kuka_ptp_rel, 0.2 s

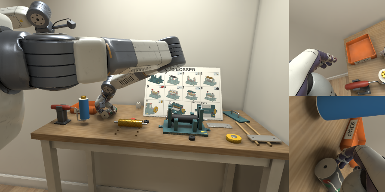R joints 97 61 -120 106 47 -30 -2, 604 -293 29, 49 -36 -79, 47 87 -11, 58, tips 15 10 124, 24 83 125, 6 84 126, -10 40 66, -21 39 59. L joints 105 5 -81 94 -111 98 -94, 512 -97 276, 0 0 -100, -100 0 0, 96, tips 15 12 123, 21 -106 124, 4 -106 125, -13 -107 122, -28 -104 102. Torso joints 620. Base. Camera -299 -344 335, 96 -16 -24, -16 -99 1

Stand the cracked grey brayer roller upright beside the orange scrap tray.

R: PTP_REL {A1 -7.01, A2 2.22, A3 5.01, A4 3.69, A5 -18.93, A6 -2.33, A7 8.82}
R: GRIP(58.4)
L: PTP_REL {A1 -0.02, A2 0.09, A3 0.01, A4 0.08, A5 0.00, A6 -0.02, A7 0.01}
